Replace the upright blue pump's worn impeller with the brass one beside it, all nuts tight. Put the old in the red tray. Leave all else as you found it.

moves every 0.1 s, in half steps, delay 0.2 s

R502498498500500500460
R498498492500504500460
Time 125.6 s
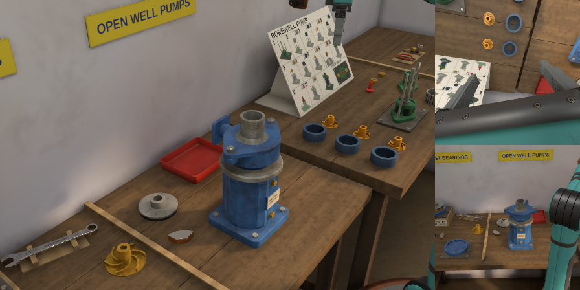C532 R578599546500600500471500404110

R492498484500512500460
R478498464502528500460
R462498444502546500460
R444500420502566500500
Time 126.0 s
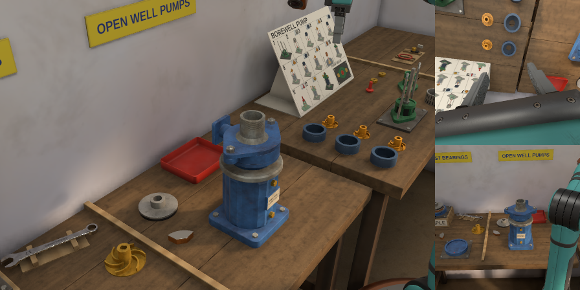C532 R577599545500600500467500406057

R432502402500582502500
R423504390500594502500
R419506384500600502500
R419506384500602502500
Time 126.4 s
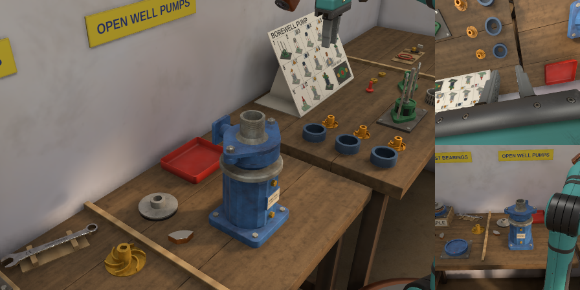C532 R567600531500600500433500426029

R421506384500602502500
R423506386500602502500
R423506386500602502500
R421506388498602502500
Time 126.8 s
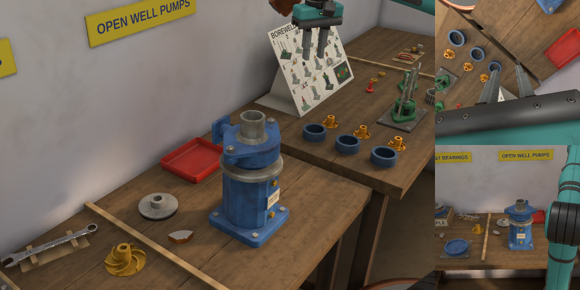C532 R553601511500600501402500478029

R421506388498602502500
R421506388498600502500
R421506388500600500500
R425506394500596500500
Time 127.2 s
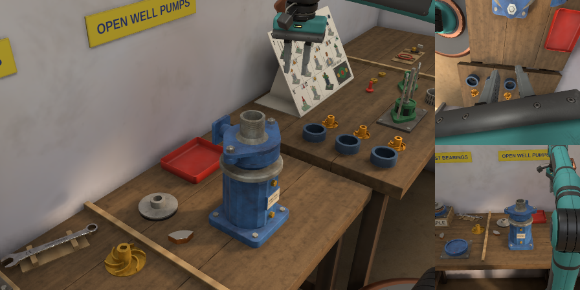C532 R539603492500600501408500539029

R432508404498588502500
R442508418498574502500
R456512438498556502500
R468514456498538500500
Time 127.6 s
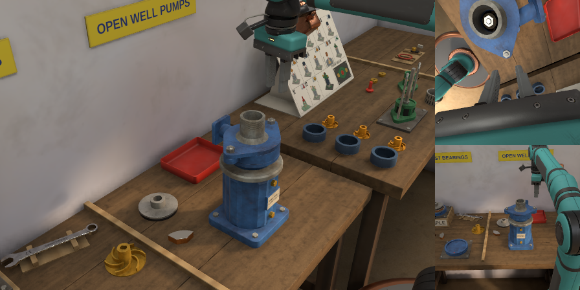C532 R527604474500600501443499582029

R484518478498522500500
R494516490
R500510498
hold
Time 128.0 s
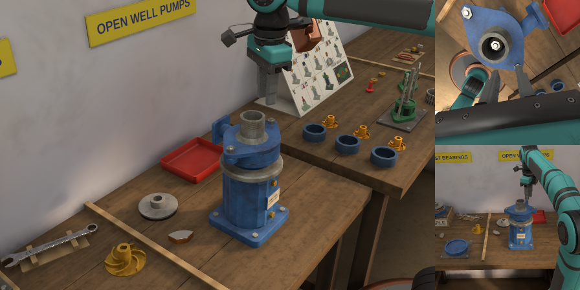C532 R522607467500600500463500593029

hold
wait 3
R504496498
hold
hold
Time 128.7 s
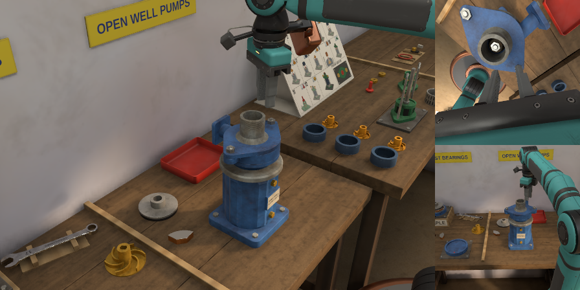C532 R521608467500600500463500593029

hold
R494502492
R484508482
R468524468500502500500
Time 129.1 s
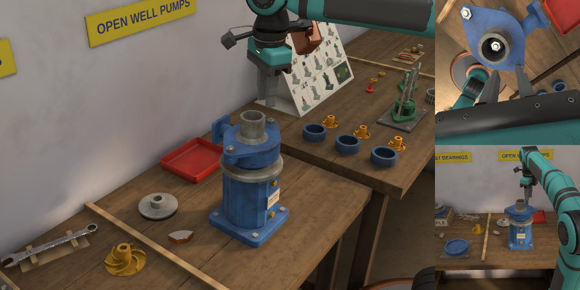C532 R522608466500600500463500593029

R458538462
R464552466
R478554478500502502500
R502502498500500500500
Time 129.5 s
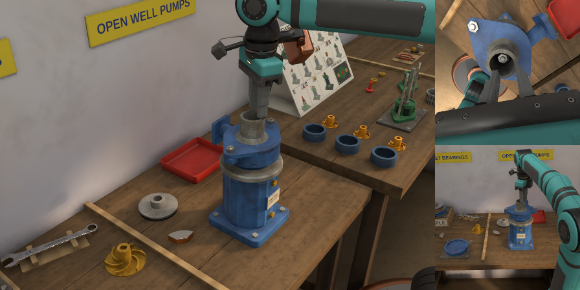C532 R517612462500600500464500593029

hold
hold
hold
hold
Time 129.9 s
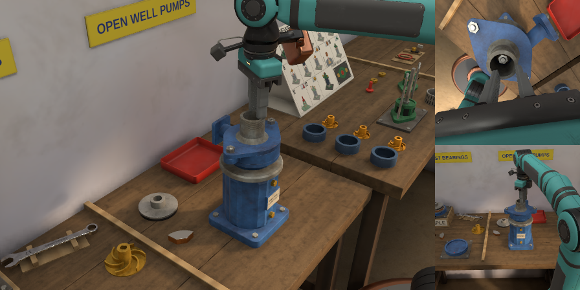C532 R517612462501600500464500593029

R500488498500500502500
R502478500
R508460508
R518450518
R530460536
R542482550
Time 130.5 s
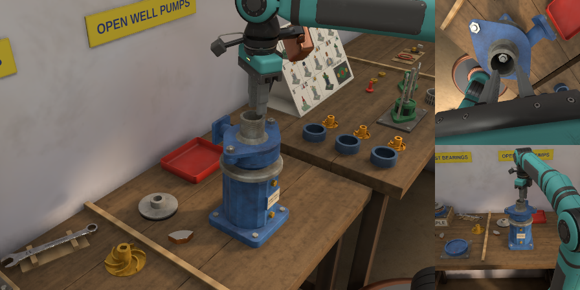C532 R517609462500600500464500593029

R544520554
R540546548
R528560532
R518558518
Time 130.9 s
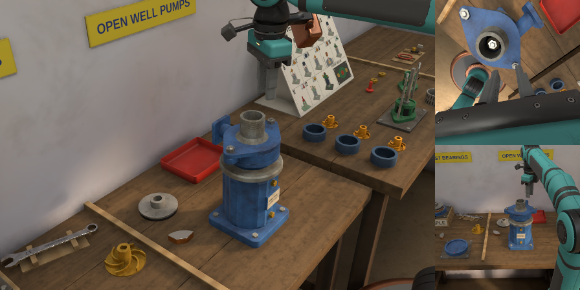C532 R523605470500600500464500593029

R508544506
R504530502
hold
hold
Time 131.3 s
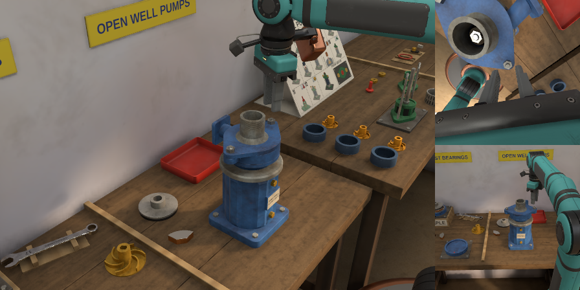C532 R526616474500600500464500593029

hold
hold
R502506498
R502516498
R502526498
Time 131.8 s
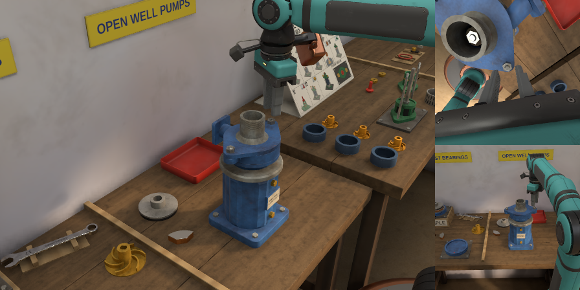C532 R526618474500600500464500593029

R502530498
R502526498
R502520500
R502510500
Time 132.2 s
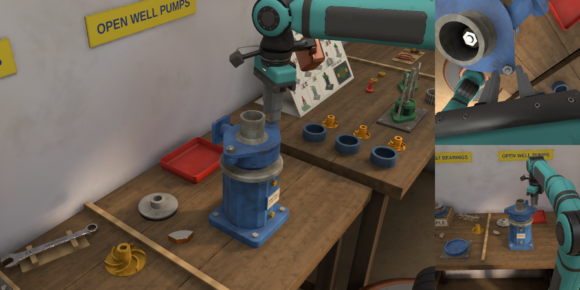C532 R526621474500600500464500593029

R502504500500500500471
hold
hold
hold
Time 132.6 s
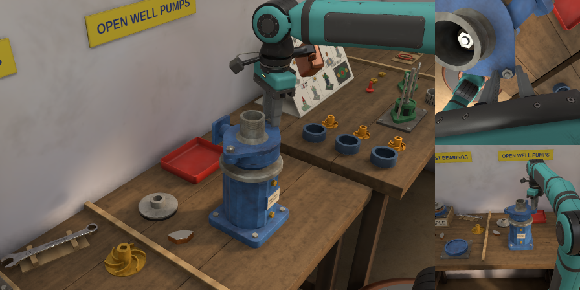C532 R526624474500600500464500593027

R502498498500494500500
R502498498500456500500
R502498498500412500500
R502498498500378500500
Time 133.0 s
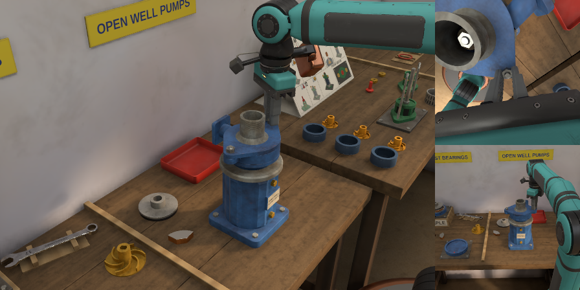C532 R526624474500600500463500593016

R502498498500368500500
R502498498500366500500
R502498498500366500500
R502498498500366500500
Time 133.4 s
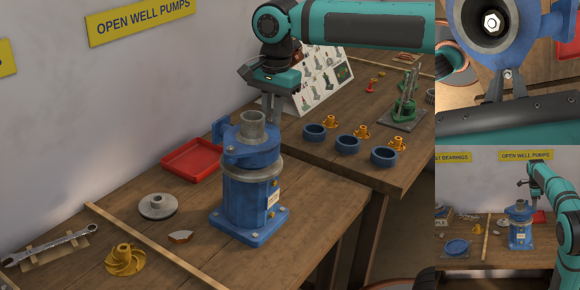C532 R526624474500600500416500555016

R502498498500366500500
R502498498500364500500
R502498498500364500500
R502498498500364500500
